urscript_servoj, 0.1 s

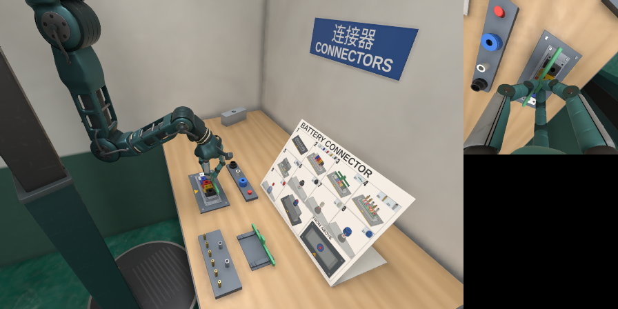R joints 45 -8 124 13 -79 161, 313 -196 891, 0 0 -100, -92 40 0, 5, tips 0 -13 154, 8 5 154, -8 5 153. Torso joints 745. Base. Camera -83 -735 1432, 56 60 -56, 72 -69 -2
servoj([0.7801, -0.1353, 2.1702, 0.2353, -1.3780, 2.8029])
rq_move(246)
set_thumb([0.000, -0.013, 0.154])
set_index([0.008, 0.005, 0.154])
set_middle([-0.008, 0.005, 0.153])
set_torso([0.745])
set_base([0.000, 0.000, 0.0000])

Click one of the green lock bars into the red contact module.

servoj([0.7091, -0.1599, 2.1804, 0.1962, -1.3511, 2.8671])
rq_move(255)
set_thumb([0.000, -0.002, 0.148])
set_index([0.007, 0.004, 0.153])
set_middle([-0.006, 0.004, 0.152])
set_base([0.000, 0.000, -0.0002])
